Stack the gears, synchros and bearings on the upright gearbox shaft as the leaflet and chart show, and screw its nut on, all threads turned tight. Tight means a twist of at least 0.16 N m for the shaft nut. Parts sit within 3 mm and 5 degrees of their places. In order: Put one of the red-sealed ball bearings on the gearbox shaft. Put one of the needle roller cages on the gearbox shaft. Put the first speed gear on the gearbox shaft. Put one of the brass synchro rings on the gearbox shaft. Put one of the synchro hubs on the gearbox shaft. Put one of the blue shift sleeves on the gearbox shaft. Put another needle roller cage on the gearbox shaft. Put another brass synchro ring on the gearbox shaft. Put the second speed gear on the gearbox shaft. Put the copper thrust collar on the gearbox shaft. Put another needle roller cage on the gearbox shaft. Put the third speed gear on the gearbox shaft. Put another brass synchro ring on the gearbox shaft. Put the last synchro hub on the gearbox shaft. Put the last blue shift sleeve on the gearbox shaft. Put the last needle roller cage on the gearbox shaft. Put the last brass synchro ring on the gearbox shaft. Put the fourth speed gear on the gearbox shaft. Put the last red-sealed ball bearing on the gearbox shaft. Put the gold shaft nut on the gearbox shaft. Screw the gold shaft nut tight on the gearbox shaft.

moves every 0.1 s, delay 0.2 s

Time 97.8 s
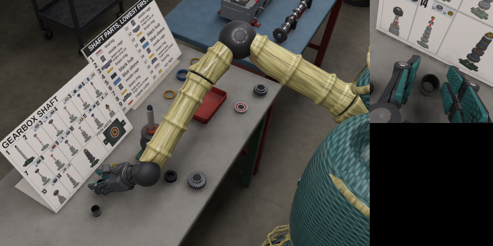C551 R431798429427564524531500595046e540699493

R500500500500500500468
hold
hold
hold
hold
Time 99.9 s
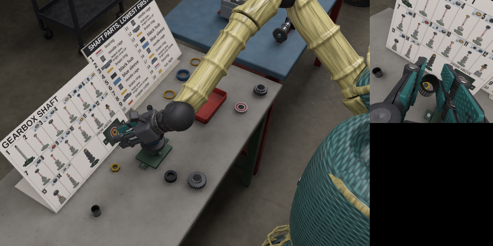C551 R456749442425564517522500597027e572666512

R526468528500497500500
R524474532500497500500
R520484534500497499500
R513493530500498499500
R506499521500499500500
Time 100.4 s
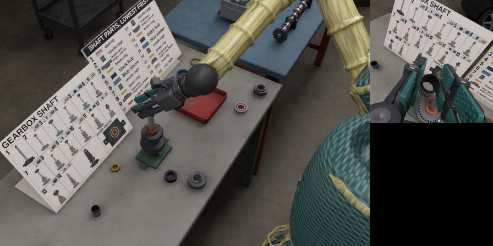C551 R470732457424564513517500599027e596658525

R501501511500499500500
hold
hold
hold
R501507500
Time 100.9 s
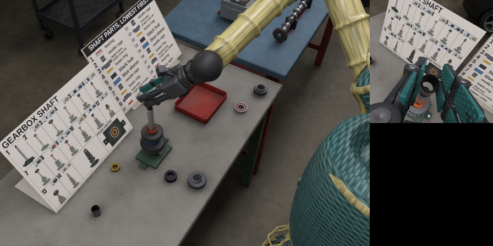C551 R472732465424564511514500599027e605660532

R501516500
R500524500
R499529500
R500538500
R499547501
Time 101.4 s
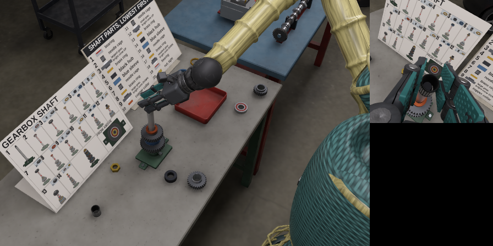C551 R472739465424564511514500599027e603663533

R499544501
R499533501
R499520500
R499513500
R499506501
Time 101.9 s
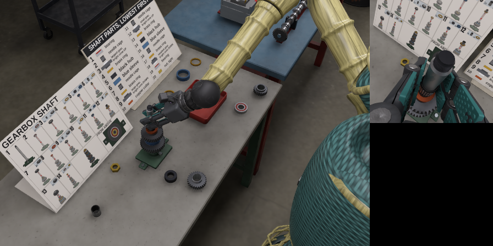C551 R473760465424564511514500599027e595674537

hold
hold
R499502501500500500519
hold
hold
R500499499
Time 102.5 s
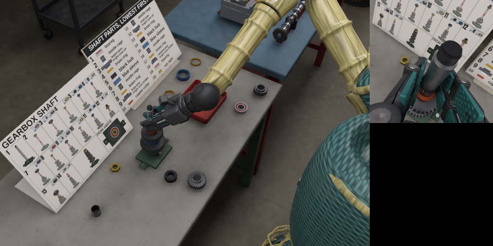C551 R472762465424564511514500599027e593676537

R504497498
R511494498
R521491496
R532490491
R534498485500503500538
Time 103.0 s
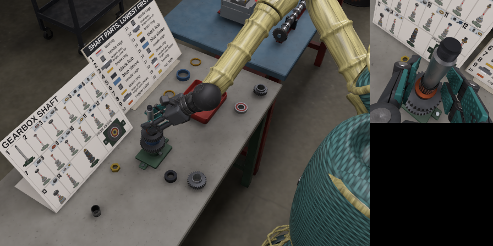C551 R474761465424564511514500599046e595675538

R532513478500508500500
R528525473500513499500
R527531470500516499500
R528533468501518500500
R528534468501519500500
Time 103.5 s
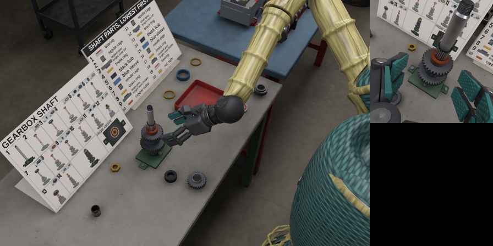C551 R492764456426564519525501597084e593673535

R527532469500518499500
R525530472500516499500
R520524478501513500500
R513516485501509500500
R507509491500505499500
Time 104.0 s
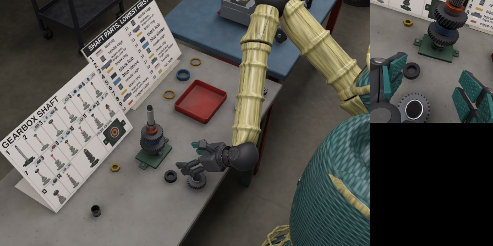C551 R507782440436564542555501584084e564679515

hold
hold
R500500500
hold
R500504499
R500511499
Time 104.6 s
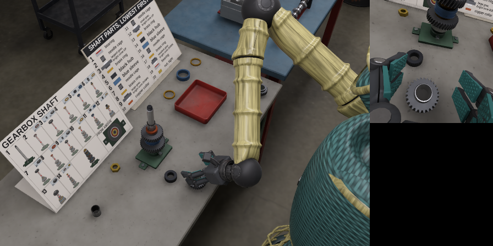C551 R511786436440564547562500579084e557683508

R500518499
R500524499
R500523499
R500518500
R500509500
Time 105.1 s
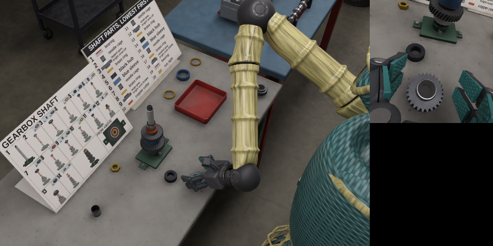C551 R511793435440564547562500579084e553688507

hold
hold
R500500499
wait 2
R500500500500500500466
hold
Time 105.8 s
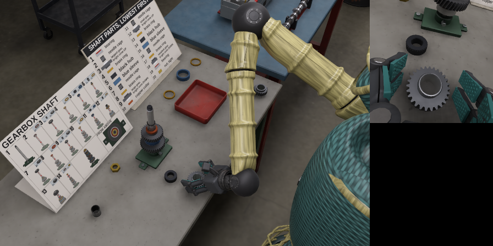C551 R511799435440564547562500579084e550691506

hold
hold
R500499500
R500492500
R500482500
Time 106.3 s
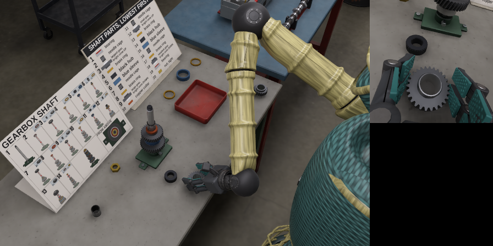C551 R511799435440564547562500579064e550691506

R500467501
R498455502
R495450503500497500500
R493449505500494501500
R491448507500492501500
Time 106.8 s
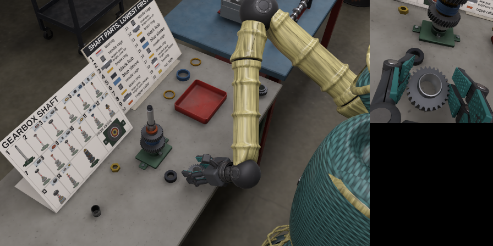C551 R510785436440565547562500579064e557683509

R491448507500491500500
R490449508500491500500
R489449508500491501500
R487450509500491501500
R486451511500491500500
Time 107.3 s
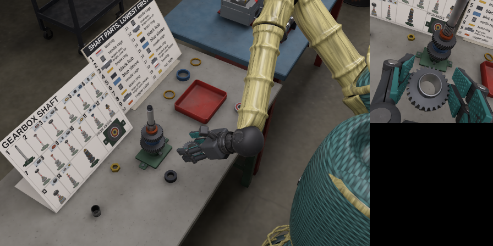C551 R505757439434565538550500587064e579667520

R483452514500491500500
R480456516500491501500
R477469518500492501500
R474483520500493501500
R468494525500493501500
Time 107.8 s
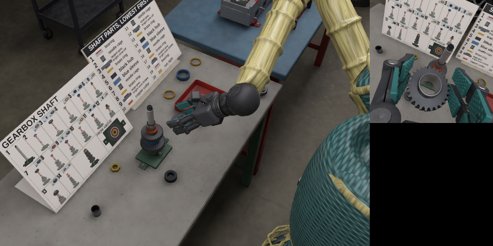C551 R496731446428565526534500594064e599662530

R464503529500492500500
R465509529500492500500
R469511525500493501500
R478509517500495501500
R488506510500497501500
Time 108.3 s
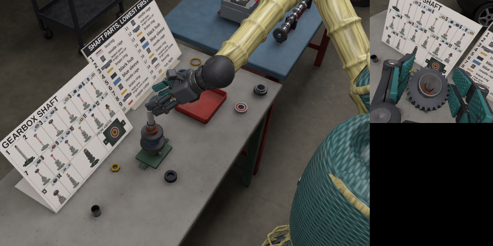C551 R479729460426565515520500598064e602671539

R495503504
hold
hold
hold
hold
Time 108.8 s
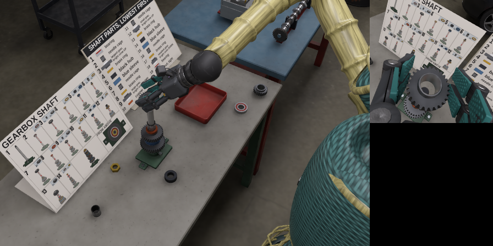C551 R472732465424564511515500599064e601676542

hold
R500499498
hold
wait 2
R501506500
R501515500e495510504
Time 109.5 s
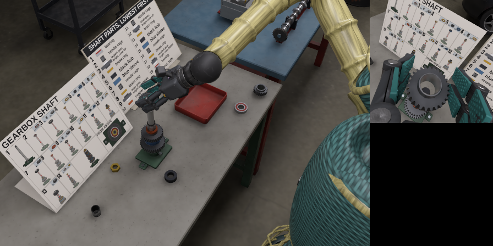C551 R472732465424564511515500599064e601676541

R500527500e492516506
R500537500e490519505
R501538499e489520505
R501531499
R501521500
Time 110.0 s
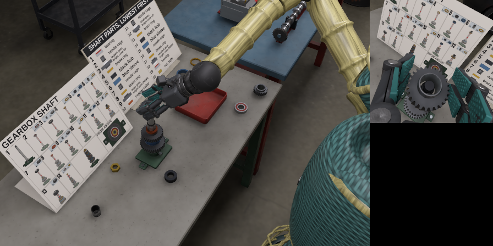C551 R472744465424564511515500599064e597682543

R501516500
R500516499
R500519499
R500517500
R501511500
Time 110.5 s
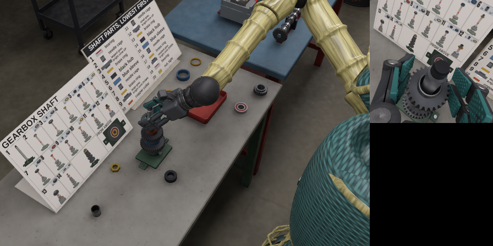C551 R472757465424564511515500599064e594689545

R501505499
hold
R500500500500500499500
R500500500
hold
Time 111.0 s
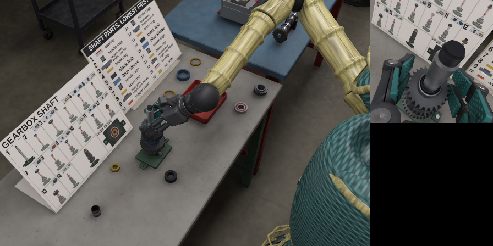C551 R472762465424564511515500599064e592693546

R500501500500500500520
hold
hold
hold
R501499499
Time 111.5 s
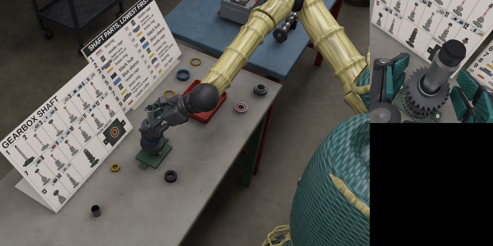C551 R472763465424564511515500599084e592693546

R507496498
R515492498
R526487499
R532486502
R528493515
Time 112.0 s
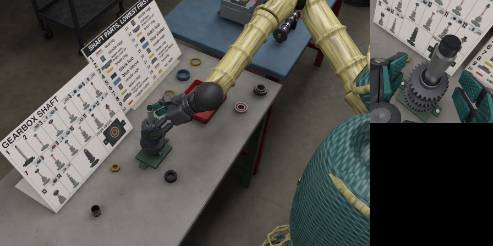C551 R477760465424564511515500599084e594691546

R519502529500501500482
R514508542
R512511548500502500500e540517520
R511511551e540518518
R511512551500502499500e540517516
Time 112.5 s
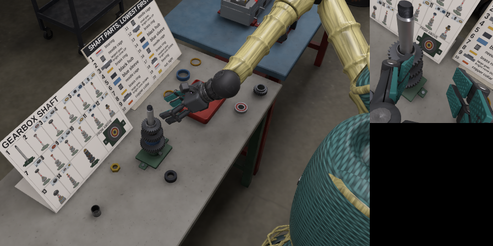C551 R489760479424564512516500599066e612691554

R511512551500503499500
R511513551500503500500
R511512550500502500500
R511512551500502500500
R511512550500503500500
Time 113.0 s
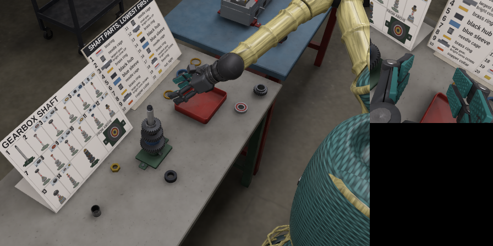C551 R495767508425564515520500598066e634701563

R511512550
R511512550501502500500
R511511551501503500500
R511512551500503500500e524513502
R511511550500502500500e524514502
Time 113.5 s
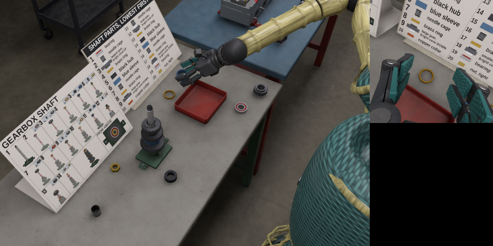C551 R501774536426564518524500597066e652707566

R511512551500502500500e522510501
R511512550500503500500
R511512550
R511512549501502500500
R510510546501503500500
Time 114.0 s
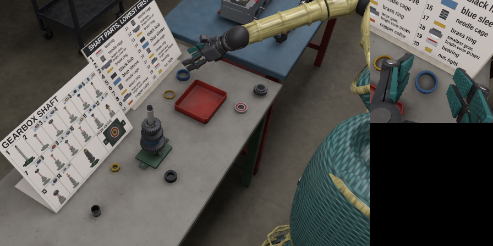C551 R507781564427565521528501596066e664713566

R509509541500503500500
R506506529
R504503517
R502501507
R500500502
